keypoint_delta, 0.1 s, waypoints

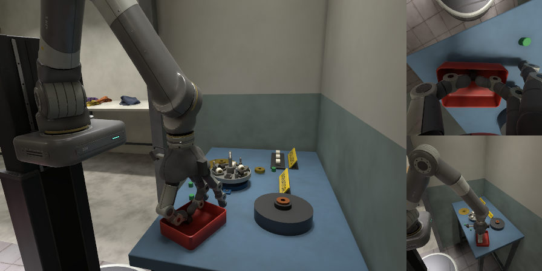R -50 336 531, 2 100 3, 64 -4 77, 8, tips 0 -19 158, 30 97 175, 0 12 160, -30 97 175. Base. Camera 361, -1 26 97, 100 4 0

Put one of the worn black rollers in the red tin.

R500500500505499506496500495t500503499i500500500m500496498r500500500 B500500500
